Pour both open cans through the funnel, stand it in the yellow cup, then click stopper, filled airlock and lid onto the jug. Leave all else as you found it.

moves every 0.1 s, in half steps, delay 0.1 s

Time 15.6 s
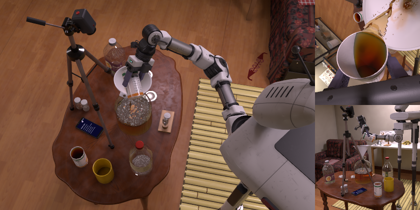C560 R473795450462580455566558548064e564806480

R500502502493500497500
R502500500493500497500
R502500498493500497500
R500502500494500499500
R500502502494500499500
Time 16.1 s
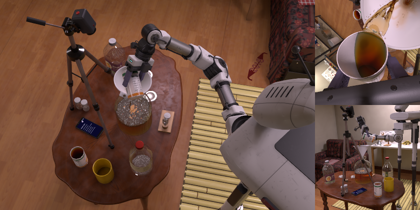C560 R473796450463579450567560545064e564808480

R500500502494500499500
R500500500493500497500
hold
R500502500493500497500
R502502500
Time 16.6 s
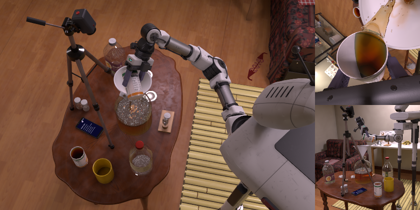C560 R473797451464577447567560542064e563808480

R500502500494500499500
R500502500494500499500
R500500500493500497500
R500500502493500497500
R500500500493500497500
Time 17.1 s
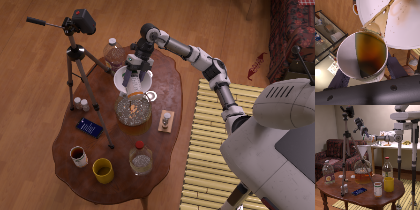C560 R473797451465574443569562539064e563810480

R500502502493500497500
R500500500494500499500
R500500502494500499500
R500500500493500497500
R500500500491500498500
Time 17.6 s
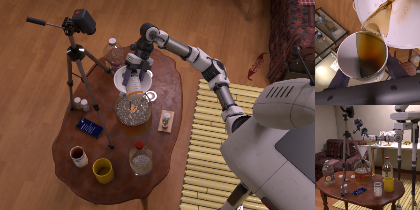C560 R473798451467571439569563535064e563812480

R500500500491500498500
R500500502491502498500
R500500502493500497500
R500500502493500497500
R498498502491500498500
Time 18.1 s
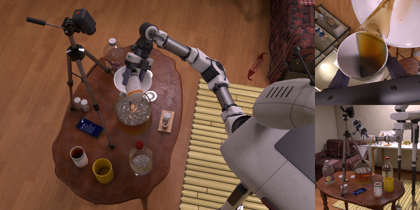C560 R473798451468568434571564531064e562813479

R498498502491500498500
R498498502491500498500
R500498502489500498500
R500498502489500496500
R500500502489500496500
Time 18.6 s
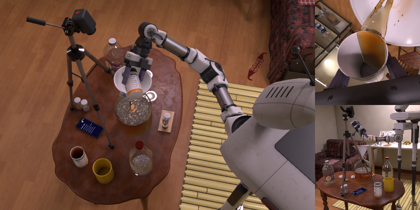C560 R472798452469563429572564526064e561814479

R498498502489500496500
R498496502487500497500
R499494504487500497500
R499494504487500497500
R499494504485500495500
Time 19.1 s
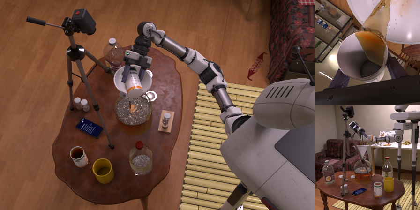C560 R472797453471557423574564519064e560816479

R499494504482500493500
R499492504480500494500
R497490507478500494500
R497488507476500493500
R497488507476500493500
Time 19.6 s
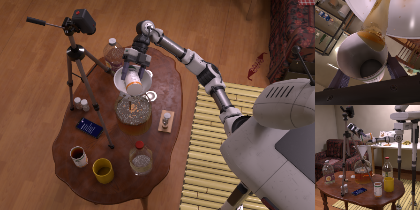C560 R472795454474543413577563507064e558819478

R497490507476500493500
R497490507478502492500
R497494507485502495500
hold
R500500500
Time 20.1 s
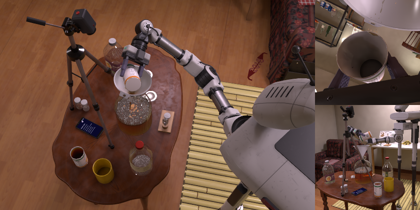C560 R471793456475530408580560498063e556821477

hold
hold
hold
hold
R501506496513500503500
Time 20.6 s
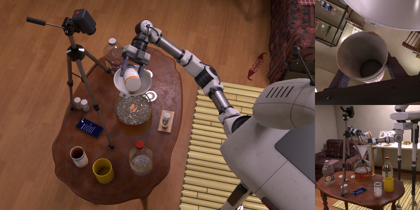C560 R471793455475531408580560498063e556822477

R504512491528498508500
R507520484546498515500e516480507
R507524482559500519500e522472510
R505520483568500521500e529464510
R505508485572500522500e527450511
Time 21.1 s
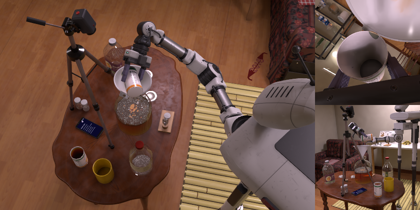C560 R472797452471557423574565519063e559818478

R504492489572500522500
R507476496570500520500
R533472510555498519500
R564474524538496517500e578466513
R598480539522494516500e607486515
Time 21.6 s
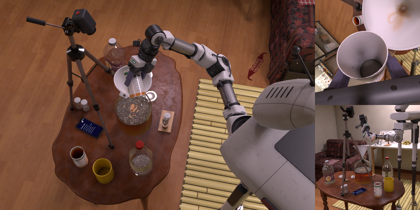C560 R476793451459583463563555554063e567804480

R614490550515492515500
R617510562514492518500e624538505
R607530574514492520500e632550495
R590550588518494519500
R571566596521496520500
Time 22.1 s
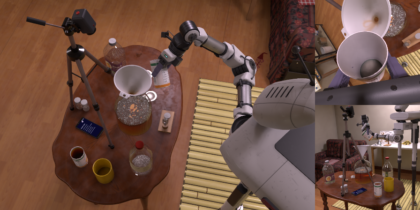C560 R503795466447581474551555566063e597808482

R549582598524500518500
R533590601526504517500
R519594602526506515500
R511596604525508513500
R503598604524510509500
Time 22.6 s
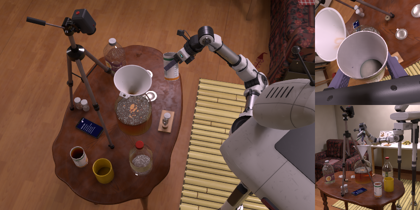C560 R514816491435576491545547576063e615830476

R497598603526512507500
R493598604526514507500
R491598604526514505500
R486598603525516503500
R484600603525518501500
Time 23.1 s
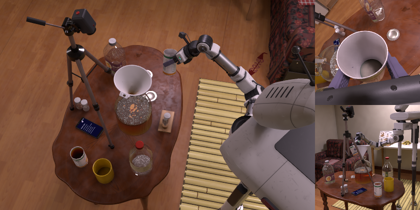C560 R513843519432571516552531580063e618849468

R484600603524518499500
R484600601524518497500
R482600600524520497500
R481602598524522495500
R482604591523522493500
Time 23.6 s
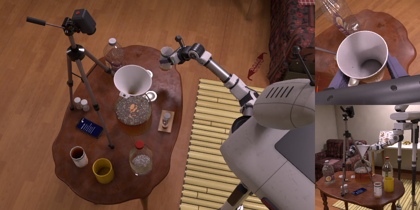C560 R510866542437568538563516576063e613856466

R484604581523522491500
R490596559519520492500
R494584538513516495500
R496562519508510498500
R497546507
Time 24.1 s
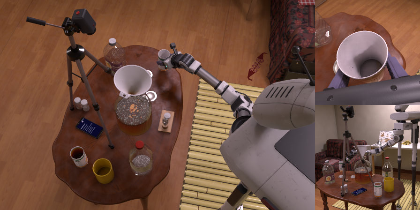C560 R507890557449565557575501566063e605863464

R498534502
R500532498
R500520500
R500508500
hold
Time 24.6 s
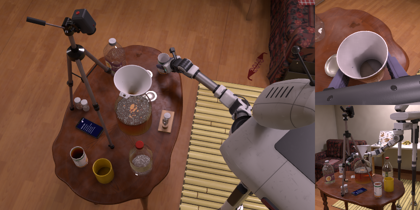C560 R507898558450564558576500566063e603867462

hold
R500500500500500500540
R500500500500500500540
R500500500500500500540
R500500500500500500537
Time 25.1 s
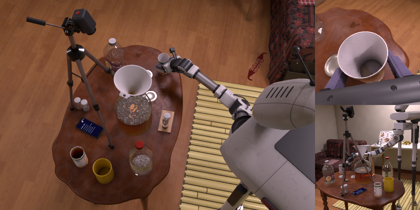C560 R507898558450564558576500566080e603867462

hold
hold
hold
hold
hold
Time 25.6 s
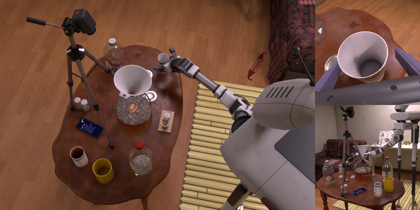C560 R507898558450564558576500566110e603867462

hold
R505480493
R511460485
R518442480
R520436479
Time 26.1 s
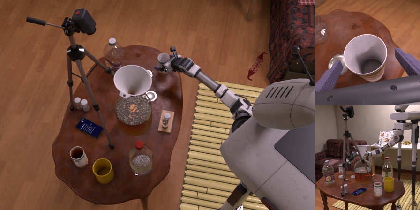C560 R509893556450564558576500566110e604867462

R520432478
R521428475
R530418467
R538406457500502498500
R548398443
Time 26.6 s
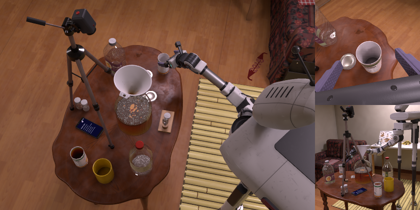C560 R515874549450564558576500565110e611864461

R552394434500502500500
R557394429498504500500
R558394427
R560396426500504500500
R560396426
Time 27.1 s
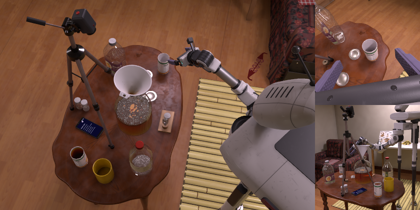C560 R528848532451564560577500563110e623859460

R560396426498502498500
R559394429498502498500
R559394429
R559394429500504500500
R559392429
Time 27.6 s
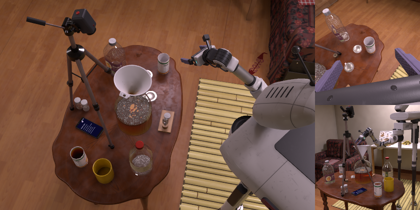C560 R543821513453564561579500562110e633847460

R559394429498502500500e547406499
R559394429498502500500e568384482
R560396426e576374464
R557400429498502500500e563388460
R550410437e556400454
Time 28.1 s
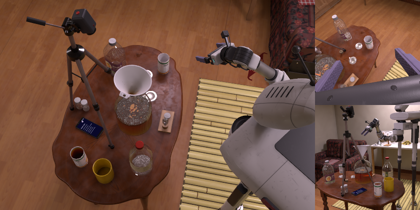C560 R558795495454564562580500560110e647824457

R539430451498502500500
R528452466e525454472
R513474483e510478488
hold
R500498500
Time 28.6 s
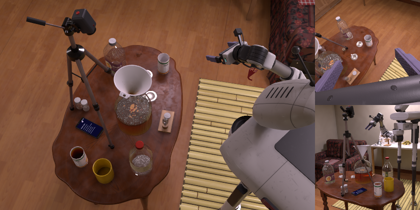C560 R565782485455564562581500559110e655808449

hold
hold
B501500503
B503500511
B506501524
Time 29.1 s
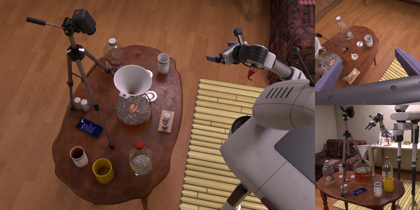C560 R564782485454564562581500559110e655808449

B510502537
B513503550
B516503560
B517504569
B519504575
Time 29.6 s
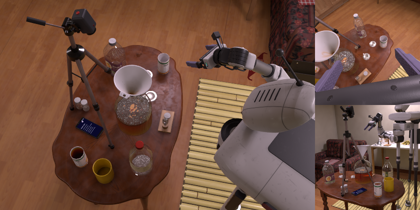C560 R538782477445564554570500571110e637808456

B520505579
B521505581
B521505580
B520504577
B518504572
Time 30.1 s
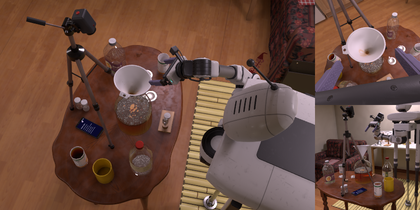C560 R497782454433564537548500587110e598808460

B516503565
B514503556
B512502545
B509502533
B505501520
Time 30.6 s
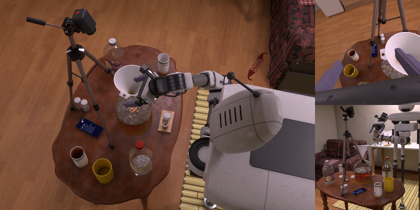C560 R472782431427564523530500595110e568808457

hold
hold
hold
hold
hold
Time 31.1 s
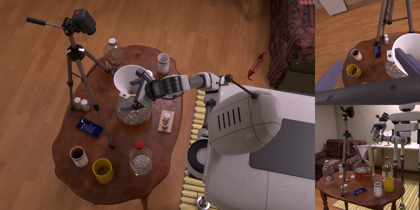C560 R470782428426564521528500596110e563808456

R489512494500506500500
R473526489500512500500
R453544481500524500500
R440558478500534500500
R429574472500544500500e440422496
